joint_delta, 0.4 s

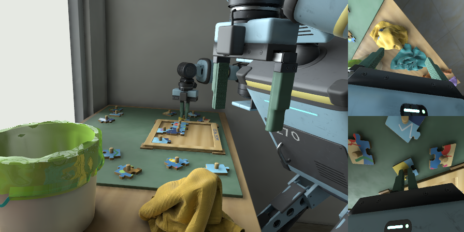R joints 127 132 -87 130 92 -92 -50, 202 -560 34, 0 0 -100, -75 66 0, 10. L joints 147 36 -74 93 109 -115 64, 507 187 261, 0 0 -100, 0 100 0, 110. Torso joints 230. Base. Camera 757 473 348, -42 -87 -26, -90 43 4

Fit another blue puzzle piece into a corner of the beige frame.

R490490563495540461509490 B500500500
